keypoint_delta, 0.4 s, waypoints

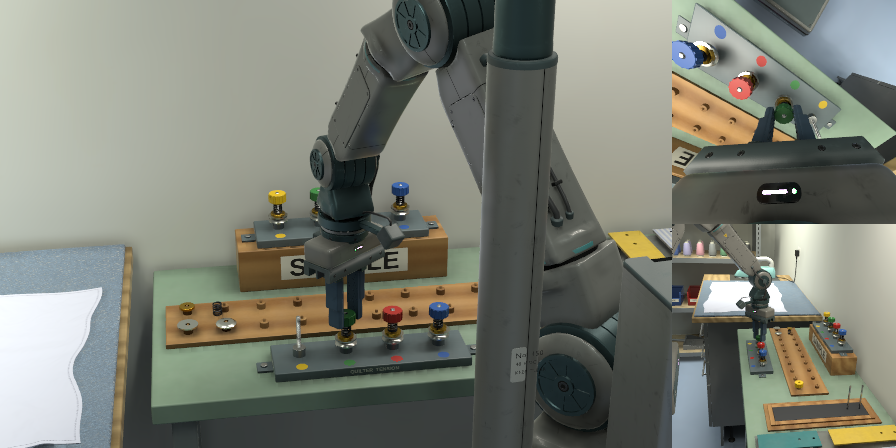R 2 719 1350, 0 100 0, -67 0 -74, 27. Base. Camera 791, -1 40 92, 100 2 0

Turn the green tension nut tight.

R500501500510499511490499488 B500500500
